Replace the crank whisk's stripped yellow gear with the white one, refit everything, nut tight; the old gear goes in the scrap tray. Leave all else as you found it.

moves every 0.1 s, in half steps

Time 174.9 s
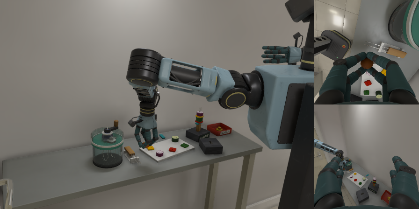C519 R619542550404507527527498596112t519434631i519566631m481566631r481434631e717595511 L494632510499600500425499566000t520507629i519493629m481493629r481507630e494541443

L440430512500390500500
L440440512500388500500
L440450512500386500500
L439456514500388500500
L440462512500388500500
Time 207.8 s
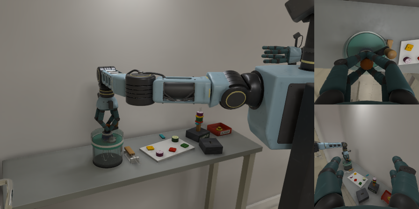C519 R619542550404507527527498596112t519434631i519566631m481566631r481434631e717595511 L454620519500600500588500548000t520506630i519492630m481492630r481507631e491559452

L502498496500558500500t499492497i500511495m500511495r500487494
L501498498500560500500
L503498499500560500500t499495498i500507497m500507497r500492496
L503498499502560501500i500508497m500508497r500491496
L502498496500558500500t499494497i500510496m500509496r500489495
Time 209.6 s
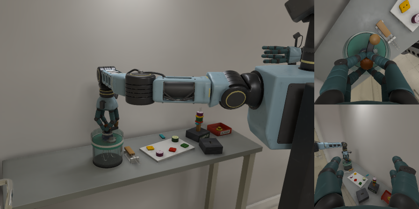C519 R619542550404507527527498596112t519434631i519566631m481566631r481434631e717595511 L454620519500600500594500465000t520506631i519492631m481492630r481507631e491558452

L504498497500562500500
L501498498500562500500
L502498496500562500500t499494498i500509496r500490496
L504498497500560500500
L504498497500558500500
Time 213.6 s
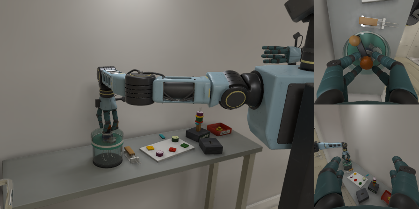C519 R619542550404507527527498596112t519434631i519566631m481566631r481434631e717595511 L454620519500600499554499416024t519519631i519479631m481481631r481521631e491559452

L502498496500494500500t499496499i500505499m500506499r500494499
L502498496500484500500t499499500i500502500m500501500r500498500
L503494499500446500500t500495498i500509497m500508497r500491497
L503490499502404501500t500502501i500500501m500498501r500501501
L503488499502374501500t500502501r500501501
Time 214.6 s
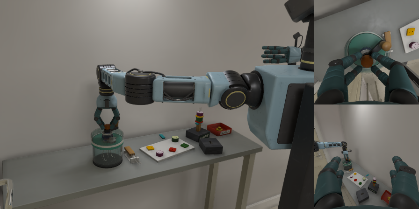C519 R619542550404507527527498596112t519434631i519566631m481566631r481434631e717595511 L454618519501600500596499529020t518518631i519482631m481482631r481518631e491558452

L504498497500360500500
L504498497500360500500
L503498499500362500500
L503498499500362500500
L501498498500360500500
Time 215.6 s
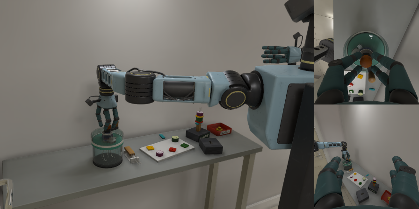C519 R619542550404507527527498596112t519434631i519566631m481566631r481434631e717595511 L454618519500600501429500570021t518519631i519482631m481482631r481518631e491557452

L504498497500360500500
L504498497500368500500
L504498497500408500500
L504498497500452500500
hold
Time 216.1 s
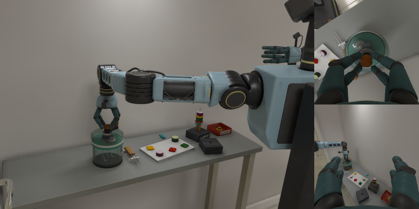C519 R619542550404507527527498596112t519434631i519566631m481566631r481434631e717595511 L454618519499600500400499498021t518519631i519482631m481482631r481518631e491557452

hold
hold
L502502496t500495500i500505500m500505500r500495500
L504508497
Lt500494500i500505500m500505500r500495500
L504504497t500494500i500505500m500505500r500495500
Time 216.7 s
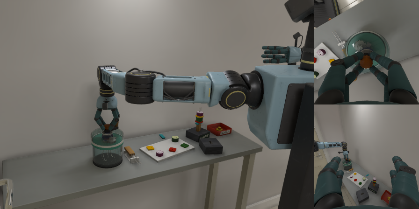C519 R619542550404507527527498596112t519434631i519566631m481566631r481434631e717595511 L454619519500600500400500495013t518514631i519485631m481485631r481515631e491558452

Lt500494500i500505500m500505500r500495500
L502500496500502500500t500499500i500505500m500505500r500495500
L504502497500512500500i500500499m500506500r500495500
L504504497500522500500t500501499i500499499m500507499r500500499
L502504496500540500500t500497499i500504499m500503499r500497499
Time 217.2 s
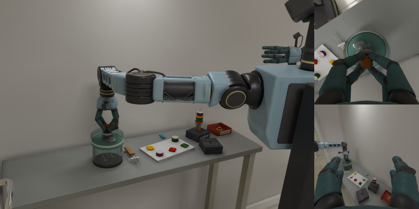C519 R619542550404507527527498596112t519434631i519566631m481566631r481434631e717595511 L454620519500600500400500501007t519512631i519488631m481491632r481510632e491558452

L502504496500552500500t500493497i500509497m500507496r500492496
L502502496500562500500t500490497i500514495m500511494r500486494
L502502496500564500500t500490496i500514494m500513493r500486493
L502500496500566500500r500487494
L502500496500564500500m500511495
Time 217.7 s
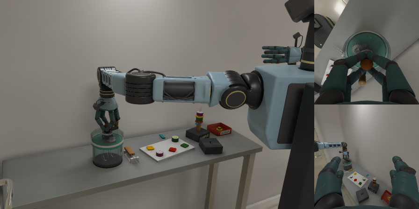C519 R619542550404507527527498596112t519434631i519566631m481566631r481434631e717595511 L454620519500600500409500542000t519507630i519492630m481494630r481508630e491558452

L502500496500564500500t499494497
L501500498500564500500
L501500498500564500500
L501498498500564500500
L502498496502564501500
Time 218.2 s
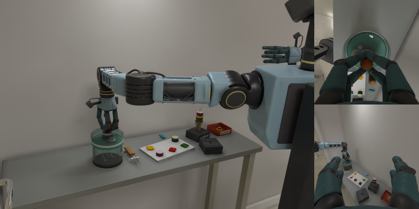C519 R619542550404507527527498596112t519434631i519566631m481566631r481434631e717595511 L454620519500600500439500579000t519507630i519492630m481494630r481508630e491559452

L502500496502566501500
L502500496502566501500
L501498498500564500500
L501498498500564500500
L501498498500564500500
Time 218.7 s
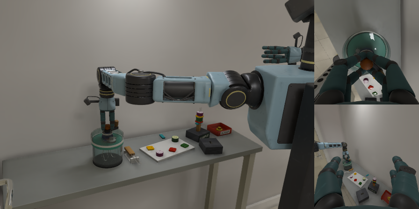C519 R619542550404507527527498596112t519434631i519566631m481566631r481434631e717595511 L454620519501600500483500599000t519507630i519492630m481494630r481508630e491558452

L502500496500564500500
L502500496500564500500
L501498498500564500500
L501498498502564501500
L503498499502564501500
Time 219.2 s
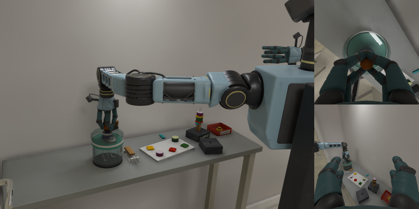C519 R619542550404507527527498596112t519434631i519566631m481566631r481434631e717595511 L454620519501600500531500595000t519507630i519492630m481494630r481508630e491559452

L502498496502566501500
L501498498500566500500
L501498498500562500500
L503498499500542500500
hold
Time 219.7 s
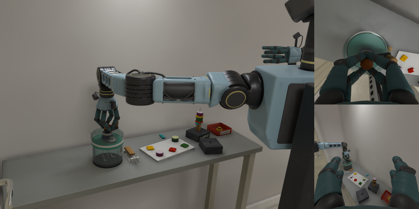C519 R619542550404507527527498596112t519434631i519566631m481566631r481434631e717595511 L454620519501600500570500572000t519507630i519492630m481494630r481508630e491559452

hold
hold
hold
L504498497500512500500
L502498496500524500500
L502498496500540500500
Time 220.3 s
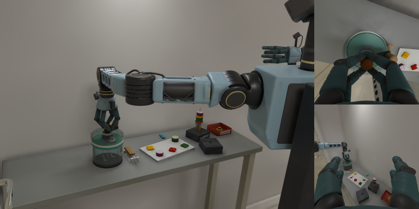C519 R619542550404507527527498596112t519434631i519566631m481566631r481434631e717595511 L454620519501600500574500568000t519507630i519492630m481494630r481508630e491559452

L504496497500550500500
L503498499502556501500
L503498499502560501500t500495498i500510496m500509496r500490496
L504498497502560501500t500497499i500508497m500507497r500492497
L504498497500560500500t499496498i500509496m500508496r500491496
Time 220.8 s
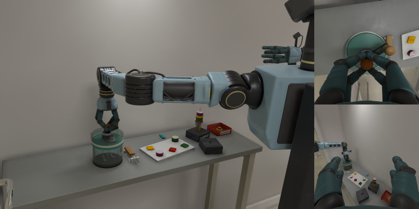C519 R619542550404507527527498596112t519434631i519566631m481566631r481434631e717595511 L454620519500600500595500531000t519507630i519492630m481494630r481508630e491558452

L503498499500560500500
L503498499500560500500t499496499i500508497m500507497r500492497
L504496497500560500500r500491497
L504498497500556500500t500495498i500510496m500509496r500490496
L504498497500538500500
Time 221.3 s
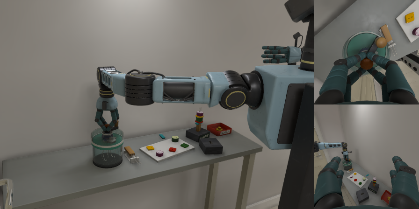C519 R619542550404507527527498596112t519434631i519566631m481566631r481434631e717595511 L454620519501600500600499491000t519507630i519492631m481493630r481508631e491559452

L504498497500520500500r500489495
Lt499495498
hold
hold
hold
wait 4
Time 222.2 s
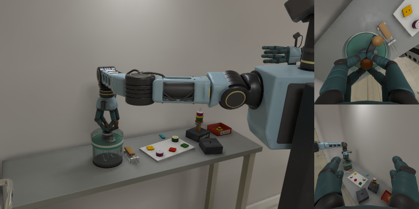C519 R619542550404507527527498596112t519434631i519566631m481566631r481434631e717595511 L454620519501600500598499478000t519507630i519492631m481493630r481507631e491559452

L504496497500510500500
L504496497500524500500
L504496497502538501500t499496499i500509497m500508497r500492497
L504496497502548501500
L504496497502554501500
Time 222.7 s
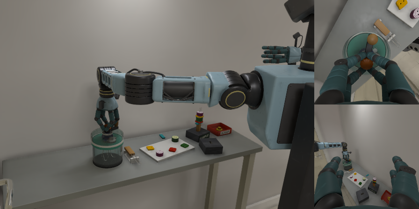C519 R619542550404507527527498596112t519434631i519566631m481566631r481434631e717595511 L454620519500600500590500457000t519507631i519492631m481493631r481508631e491558452

L504496497499558502500i500509496r500491496
L504498497499558502500
L504498497500556500500
L504496497500556500500
L504496497500554500500
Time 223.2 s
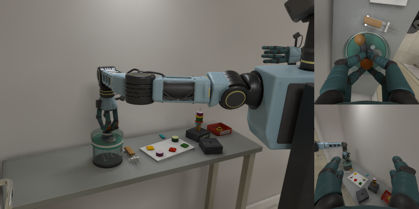C519 R619542550404507527527498596112t519434631i519566631m481566631r481434631e717595511 L454620519500600500564500423000t519507631i519492631m481493631r481508631e491558452

L504496497500538500500
hold
hold
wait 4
L504496496
hold
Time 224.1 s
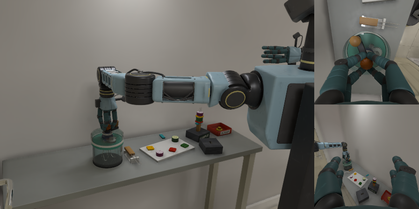C519 R619542550404507527527498596112t519434631i519566631m481566631r481434631e717595511 L454620519500600500554500416000t519507631i519492631m481493631r481508631e491558452

hold
hold
Li500498500m500509496r500502500
hold
Li500498499
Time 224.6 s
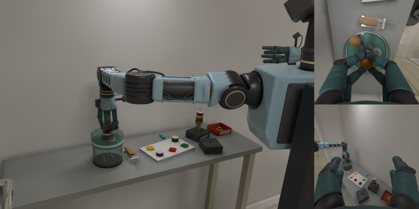C519 R619542550404507527527498596112t519434631i519566631m481566631r481434631e717595511 L454620519500600500554500416001t519506630i519489631m481494631r481510631e491557452

Li500498500r500502500
Li500498500m500508497
Li500498500m500506498r500502500
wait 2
L504496497i500498500r500502500
hold
Li500498500m500506498r500502500
Li500498500r500502500
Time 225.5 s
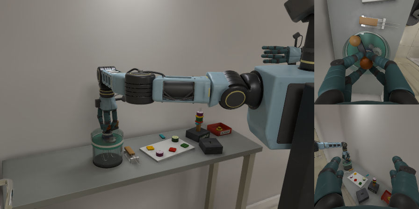C519 R619542550404507527527498596112t519434631i519566631m481566631r481434631e717595511 L454620519500600500554500416005t519506630i519484631m481493631r481514631e491558452

Li500497500
Lt499498499i500498500m500504498
Lt500499500i500501500m500501499
Lt500501500i500501500m500499500
Lt500503500i500498500m500497500r500503500
L504498497500498500500t500505500i500495500m500496500r500505500
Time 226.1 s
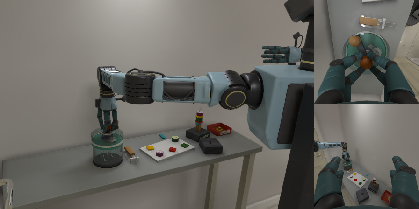C519 R619542550404507527527498596112t519434631i519566631m481566631r481434631e717595511 L454620519500600500554500416009t520508631i519483631m481490632r481516631e491558452

L504498497500494500500t499512500i500494500m500488499r500505500
L504498497500484500500t499513500i500499500m500488499r500502500
L504494497500446500500t499507500m500489499
L503490499500406500500t500501500i500502500m500497500
L501488498500374500500m500501500
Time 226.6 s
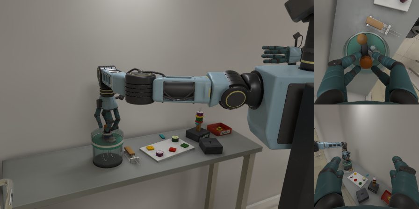C519 R619542550404507527527498596112t519434631i519566631m481566631r481434631e717595511 L455619519500600500581499441022t519519631i519481631m481479631r481519631e491558452

L501490498500364500500m500503500
L502492496500362500500
L504496497499360502500
L504496497499360502500
L504498497500360500500
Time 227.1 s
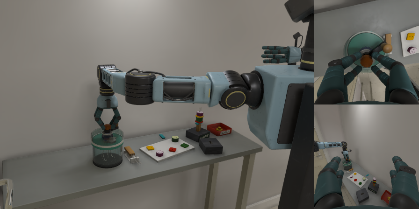C519 R619542550404507527527498596112t519434631i519566631m481566631r481434631e717595511 L454618519500600499596500529021t519519631i519481631m481481631r481519631e491558452

L503498499502360501500
L502498496500360500500
L502498496500362500500
L504498497500362500500
L504498497500362500500
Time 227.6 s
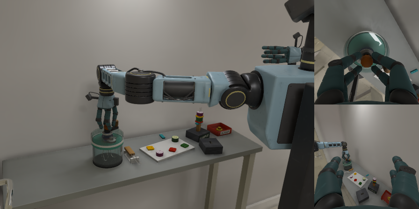C519 R619542550404507527527498596112t519434631i519566631m481566631r481434631e717595511 L454618519500600500514500599021t519519631i519481631m481481631r481519631e491557452

L504498497500360500500
L504498497500360500500
L504498497500360500500
L504498497500360500500
L504498497500360500500
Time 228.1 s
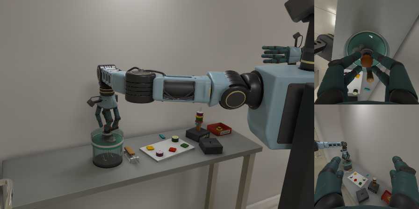C519 R619542550404507527527498596112t519434631i519566631m481566631r481434631e717595511 L454618519500600500421500562021t519519631i519481631m481481631r481519631e491557452

L502498496500360500500
L502498496500368500500
L501498498500408500500
L503498499500452500500
L504498497500484500500
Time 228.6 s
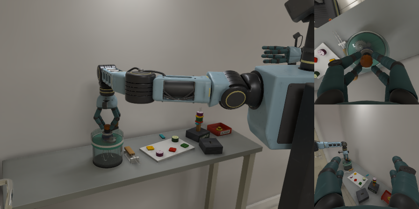C519 R619542550404507527527498596112t519434631i519566631m481566631r481434631e717595511 L454618519500600500400500496021t519519631i519481631m481481631r481519631e491557452

L504498497
hold
Lt500496500i500505500m500504500r500495500
L503502499
L503506499t500496500i500505500m500504500r500495500
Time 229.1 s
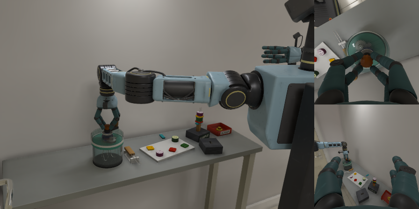C519 R619542550404507527527498596112t519434631i519566631m481566631r481434631e717595511 L454619519500600500400500494014t519515631i519485631m481484631r481515631e491557452

L503506499500502500500t500496500i500505500m500504500r500495500
Lt500496500i500505500m500504500r500495500
L502500496t500496500i500505500m500504500r500495500
L502500496500502500500t500501500i500501500m500504500r500495500
L502502496500510500500m500504501r500497500
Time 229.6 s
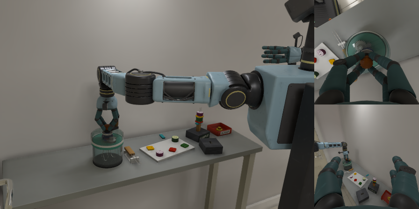C519 R619542550404507527527498596112t519434631i519566631m481566631r481434631e717595511 L454620519500600500400500495008t519512631i519488632m481489631r481510632e491558452

L504504497500522500500m500504500r500500499
L504504497500540500500m500505500r500500499
L504504497500552500500t500499500i500503499m500503499r500496499
L502502496500562500500t500495498i500508497m500506497r500490497
L502500496500564500500t500492497i500513495m500510495r500486495
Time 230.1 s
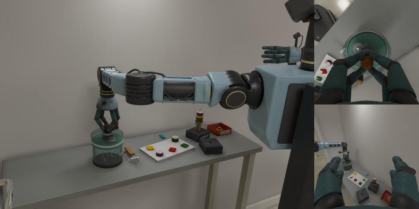C519 R619542550404507527527498596112t519434631i519566631m481566631r481434631e717595511 L455620519500600500404500528006t519512630i519490631m481493630r481508631e491558452

L502500496500566500500t500492497i500514494m500511494r500486494
L501498498502564501500r500487494
L501498498502564501500t499497499i500508496m500507497r500491496
L501498498502564501500
L501498498499564502500t499497499i500510496m500508497r500490496
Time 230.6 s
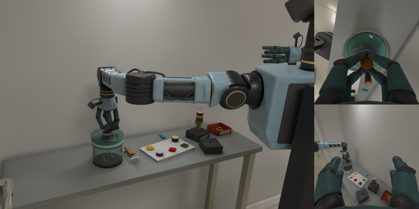C519 R619542550404507527527498596112t519434631i519566631m481566631r481434631e717595511 L454620519500600500428500570003t519510630i519491631m481494630r481507631e491558452

L501498498499566502500i500509497m500507497r500491496
L501498498500566500500i500510496m500508496r500490495
L501498498500566500500t500495498i500511495m500510495r500489495
L501498498500564500500i500513494m500511495r500488494
L501498498502564501500
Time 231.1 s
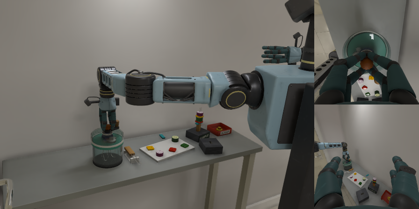C519 R619542550404507527527498596112t519434631i519566631m481566631r481434631e717595511 L454620519500600500469500595002t519509630i519491631m481494630r481507631e491559452

L501498498502564501500
L501498498500564500500
L503498499500564500500t500495498m500511495r500487494
L503498499500564500500
L503498499502564501500
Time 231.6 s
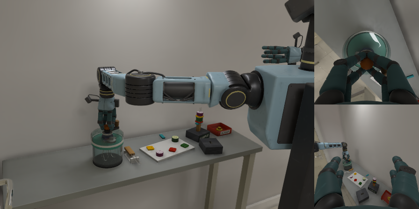C519 R619542550404507527527498596112t519434631i519566631m481566631r481434631e717595511 L454621519500600500517500599001t519509630i519491631m481494630r481507631e491559452

L503498499502564501500
L503498499500566500500t499495498
L503498499500566500500
L503498499500566500500
L503498499500560500500
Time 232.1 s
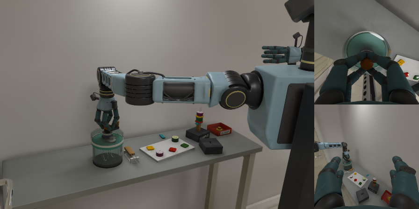C519 R619542550404507527527498596112t519434631i519566631m481566631r481434631e717595511 L454621519500600500561500579001t519509630i519491631m481494630r481507631e491558452

L503498499500542500500
Lt500496499i500511496m500509496r500489495
Lt500496498i500512494m500511495r500488494
Lt500495498i500513494r500487494
L503498499502500501500
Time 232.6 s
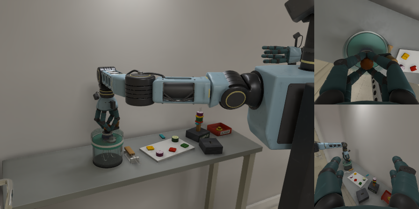C519 R619542550404507527527498596112t519434631i519566631m481566631r481434631e717595511 L454621519500600499572500570001t519508630i519492631m481494630r481507631e491559452

hold
hold
hold
L503496499500510500500
L503496499500522500500
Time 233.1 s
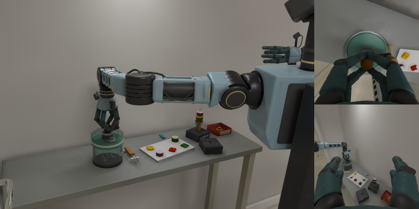C519 R619542550404507527527498596112t519434631i519566631m481566631r481434631e717595511 L454621519500600500574500567001t519508629i519492631m481494630r481507631e491558452

L503496499500538500500
L503496499500550500500
L503496499500556500500
L504496500500558500500
L504496500500560500500
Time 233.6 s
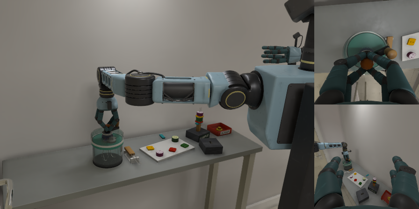C519 R619542550404507527527498596112t519434631i519566631m481566631r481434631e717595511 L454620519500600499592500539000t519508629i519492631m481494630r481507631e491559452

L504496500502560501500
L504496500502560501500
L504496497500560500500
L504496497500560500500
L503496499500556500500
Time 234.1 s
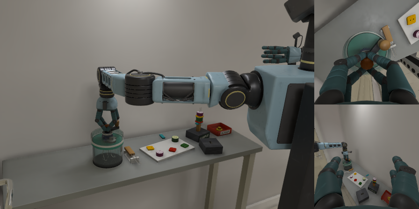C519 R619542550404507527527498596112t519434631i519566631m481566631r481434631e717595511 L454621519500600499600500491000t519508629i519492631m481495630r481506631e491559452

L505496498500538500500t499497499i500511496m500510496r500489495
L505496498501520498500t499496498i500512494m500510495r500488494
Lt499495498i500513494
Lm500511495
hold
L505496498500500500500
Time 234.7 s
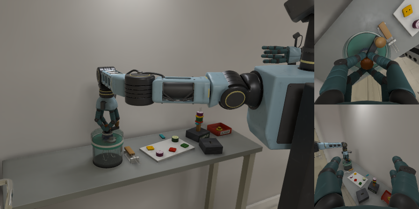C519 R619542550404507527527498596112t519434631i519566631m481566631r481434631e717595511 L454621519501600500597499478000t519508630i519492631m481495630r481506630e491559452

L505494498500510500500
L505494498500522500500
L505494498502536501500
L505494498502548501500
L505494498500554500500
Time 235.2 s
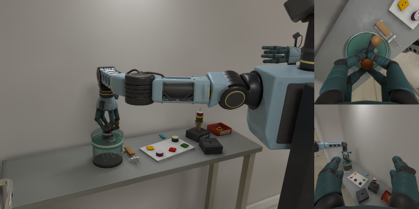C519 R618542550404507527527498596112t519434631i519566631m481566631r481434631e717595511 L454620519500600500592500460000t519508630i519492631m481496630r481506631e491558452

L504494497500556500500
L504494497500556500500
L504494497500556500500
L504494496500556500500t499496498i500511495m500508496r500489495
L504494497500554500500i500512494m500509495r500488494
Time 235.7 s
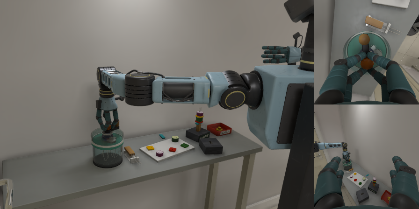C519 R619542550404507527527498596112t519434631i519566631m481566631r481434631e717595511 L454620519500600500568499426000t519508629i519492631m481497630r481506631e491559452

L504494496500538500500t499495498i500513494r500487494
hold
L504498496500500500500
hold
L504496497
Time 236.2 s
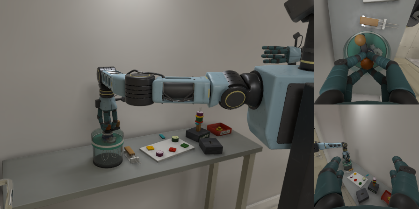C519 R619542550404507527527498596112t519434631i519566631m481566631r481434631e717595511 L454621519501600499556499417000t519507629i519492630m481497629r481506631e491559452

hold
hold
L504496497500496500500
L504496497500494500500
hold
